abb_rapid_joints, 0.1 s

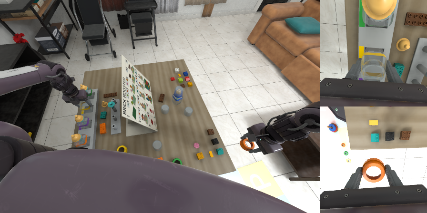R joints 100 79 -119 118 -70 -7 -171, 384 -329 153, 0 0 -100, 88 48 0, 54. L joints 92 79 -123 75 -59 7 -66, 413 587 78, 0 0 -100, 43 -90 0, 53. Torso joints 780. Base. Head 14 57. Camera 144 41 717, 51 12 -85, 25 -97 1
T_ROB_R: MoveAbsJ [100.3,78.5,-119.2,118.1,-70.4,-7.0,-171.1], vmax, fine, tool0;
T_ROB_R: g_MoveTo 54.4;
T_ROB_L: MoveAbsJ [92.0,78.7,-122.5,75.4,-59.1,7.0,-65.6], vmax, fine, tool0;
T_ROB_L: g_MoveTo 53.1;
Set_torso [780.4];
Set_base [0.0,0.0,0.0];
Set_head [14.3,57.4];

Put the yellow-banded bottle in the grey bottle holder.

T_ROB_R: MoveAbsJ [100.3,78.6,-119.2,118.2,-70.4,-7.0,-171.1], vmax, fine, tool0;
T_ROB_R: g_MoveTo 48.4;
T_ROB_L: MoveAbsJ [91.3,78.3,-122.6,75.1,-58.6,7.2,-65.4], vmax, fine, tool0;
T_ROB_L: g_MoveTo 48.3;
Set_base [0.1,0.0,0.0];
